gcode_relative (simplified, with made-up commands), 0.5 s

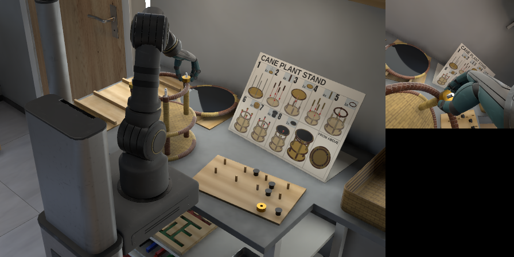R 441 199 244, -2 1 -100, 87 -49 -2, 21, tips 15 22 104, 18 55 106, 3 55 106. Base. Camera -671 -830 1005, 63 56 -53, 67 -74 1

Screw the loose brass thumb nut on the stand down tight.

G91 G1 X-0.6 Y-0.1 Z0.2 A-0.1 B-0.3 C-57.1 S5.8
M100 (index) 0.8 -1.3 -0.2
